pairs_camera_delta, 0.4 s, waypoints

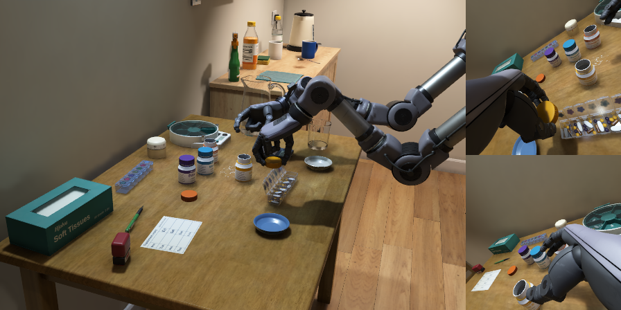R 56 -81 1518, -34 71 -62, -93 -17 32, 69, tips 15 5 124, 24 88 126, 5 89 125, -11 40 66, -27 38 59. L 109 13 1309, -2 92 40, 100 6 -7, 38, tips 15 -20 124, 23 -72 126, 5 -73 126, -12 -43 56, -28 -40 51. Base. Camera 640, 3 -92 -39

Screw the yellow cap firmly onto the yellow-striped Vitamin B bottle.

R: position x=-1 y=+0 z=-1 rotation rx=+0.2 ry=+0.0 rz=+0.0 grip=+1 thumb thumb_x=-1 thumb_y=+0 thumb_z=+0 index index_x=+0 index_y=-1 index_z=+0 middle middle_x=+0 middle_y=+0 middle_z=+0 ring ring_x=+0 ring_y=+0 ring_z=-2 little little_x=+0 little_y=+0 little_z=+0 | L: position x=-1 y=+0 z=-1 rotation rx=-0.1 ry=-0.1 rz=-0.1 grip=-15 thumb thumb_x=+1 thumb_y=-13 thumb_z=-2 index index_x=+0 index_y=+5 index_z=-1 middle middle_x=+0 middle_y=+7 middle_z=-2 ring ring_x=+0 ring_y=+1 ring_z=+1 little little_x=+1 little_y=+1 little_z=+2 | base forward=-9 left=-21 turn_left=+2.1
